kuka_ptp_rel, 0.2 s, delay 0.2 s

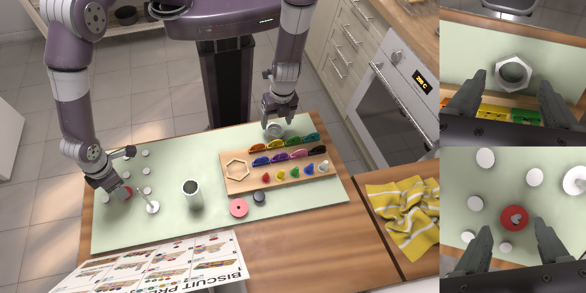R joints 33 63 23 64 0 29 27, 454 -446 67, 1 0 -100, 87 50 0, 58. L joints -23 39 44 98 8 -1 15, 336 71 74, 1 0 -100, 0 100 0, 72. Torso joints 897. Base. Camera 824 -169 776, -53 5 -85, 19 98 -6

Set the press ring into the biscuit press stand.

L: PTP_REL {A1 0.05, A2 0.25, A3 0.57, A4 -0.79, A5 -0.26, A6 -0.03, A7 0.22}
